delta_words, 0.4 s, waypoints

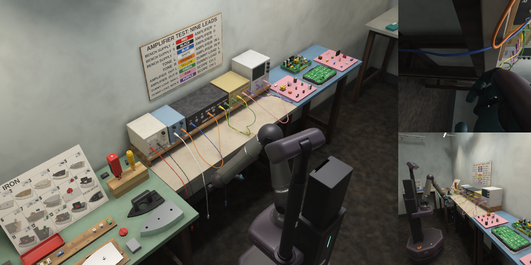R 134 1367 1257, 71 66 23, -19 -13 97, 18, tips 17 24 106, 17 70 108, 6 44 74, -10 40 66, -21 39 60. Base. Camera 2113, -4 65 76, 100 6 0

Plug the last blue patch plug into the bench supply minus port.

R left 16 down 127 near 1 tipaway 8 ccw 25 tipright 13 close 1t500500500i500500499m500500500r500500500l500500500
